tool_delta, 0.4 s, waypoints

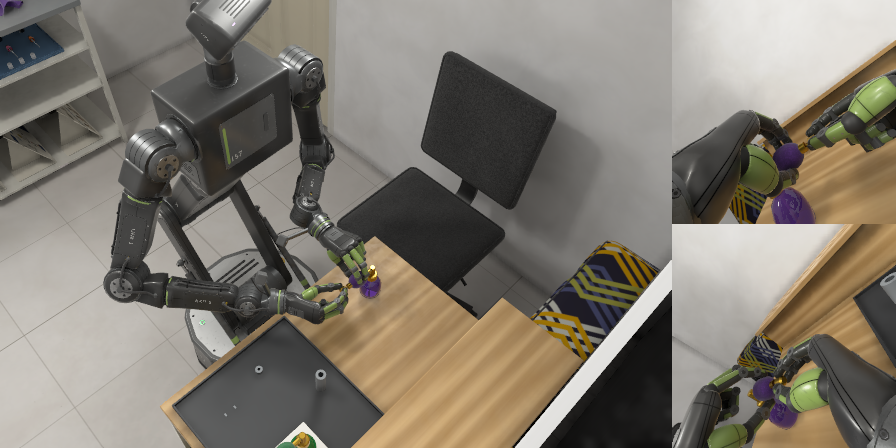R 37 1227 754, 82 3 58, 58 0 -82, 6, tips 14 37 124, 23 57 124, 6 59 124, -10 43 56, -22 42 50. L 78 1226 790, 51 65 -56, -43 76 49, 30, tips 15 -25 124, 24 -70 125, 6 -70 125, -10 -42 56, -22 -41 51. Base. Camera 1332, 2 79 62, 100 -2 0

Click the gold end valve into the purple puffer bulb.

R500501503500500500494t501521491i498492497m500489495r500500500l500500500 L500500500500500500485t504466487i498518495m500515495r500500500l501501500 B500500500
